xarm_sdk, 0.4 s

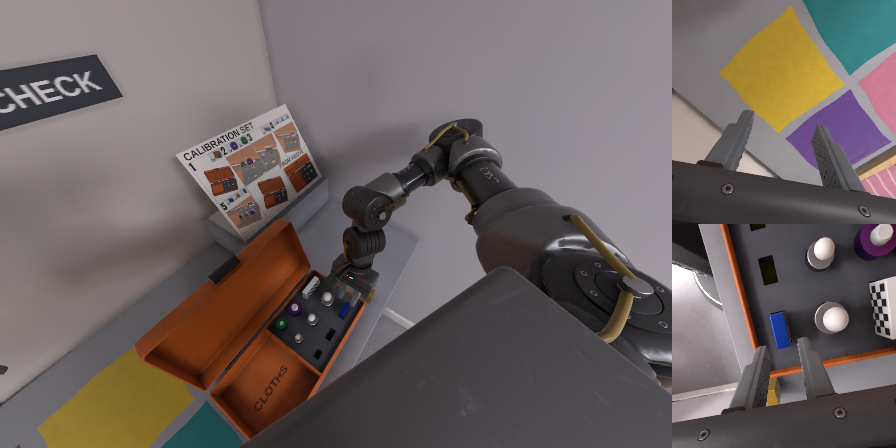R 331 -200 115, -10 21 -97, 90 44 1, 28. L 394 386 321, 0 0 -100, -88 48 0, 58. Base. Head -30 48. Camera 119 -39 709, 58 -33 -74, -50 -87 0
right.set_servo_cartesian([331.5, -199.8, 115.1, 179.6, -13.6, 116.4])
right.set_gripper_position(219)
left.set_servo_cartesian([394.2, 385.8, 321.1, -180.0, 0.0, -118.7])
left.set_gripper_position(451)
base.move(0.0, 0.0, 0.0)
head.move(-29.9, 47.9)

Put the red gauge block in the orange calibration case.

right.set_servo_cartesian([377.5, -231.6, 125.8, 178.4, -17.7, 117.0])
left.set_servo_cartesian([393.8, 385.7, 321.1, -179.9, 0.0, -118.7])
base.move(-0.1, 0.0, 0.0)
